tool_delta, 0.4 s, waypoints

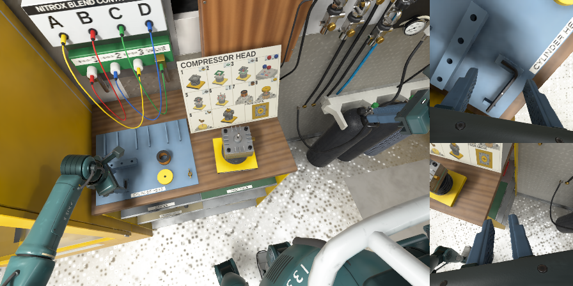R 419 501 315, -38 82 42, 73 0 68, 20. L -325 739 205, 4 99 11, 56 7 -83, 62. Base. Camera 807, 0 91 42, 100 0 0

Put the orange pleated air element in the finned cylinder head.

R500500500 L552498501511510455500 B500500500
